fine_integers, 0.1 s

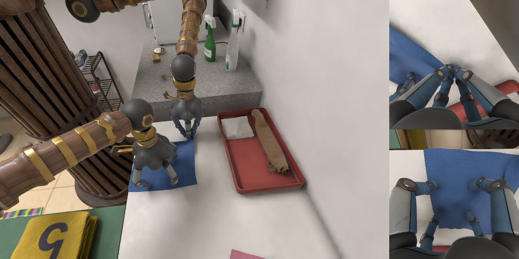R 576 -185 839, 0 0 -100, 35 94 0, 100, tips 0 -60 178, 60 0 179, 0 60 179, -60 0 179. L 613 13 850, 2 -10 -99, -42 90 -10, 0, tips 0 8 182, 11 0 183, 2 -9 183, -12 1 184. Base. Camera 834 -444 1419, -26 62 -74, 94 33 -5
57552,-18541,83876,5558,30882,5,10034,0,-5982,17850,5992,1,17883,-6,6012,17887,-5965,4,17891,61334,1338,85027,6771,-30620,1644,0,0,766,18246,1099,22,18345,160,-904,18337,-1189,137,18445,0,0,0

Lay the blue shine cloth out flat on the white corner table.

57479,-18545,83308,5574,30983,-132,10221,0,-5985,17844,6096,99,17968,-24,6132,17968,-6002,26,17969,61538,1322,84951,6795,-30706,1441,0,0,-834,17346,-1601,22,16545,-40,1896,16637,1811,37,16645,3,0,-5
